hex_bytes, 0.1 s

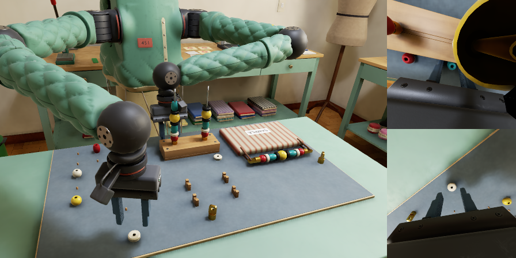R -105 433 412, 0 100 0, -100 0 6, 42. L -58 474 791, 6 98 -17, -95 0 -32, 37. Camera 500, 2 48 88, 100 -4 0

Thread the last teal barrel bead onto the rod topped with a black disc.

8008008008008008009E9800800800800800800D8B
